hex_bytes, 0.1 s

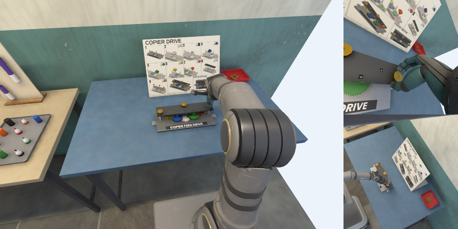R 181 497 532, 0 100 -1, 38 2 93, 32, tips 13 17 104, 20 61 105, 5 61 105. Base. Head -9 47. Camera 573, 0 73 69, 100 0 0

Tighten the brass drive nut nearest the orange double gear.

8068028008007F460B9BE800800800800800800800800800800800800800800
